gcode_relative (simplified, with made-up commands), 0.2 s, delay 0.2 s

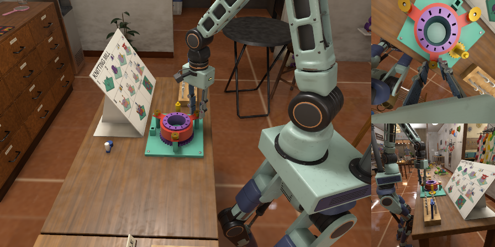R 236 -319 958, -1 0 -100, 54 -84 -1, 32. Base. Camera 532 463 1573, -24 -74 -63, -95 30 0

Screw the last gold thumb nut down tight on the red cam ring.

G91 G1 X0.0 Y0.0 Z0.0 A0.0 B0.0 C22.9 S31.9
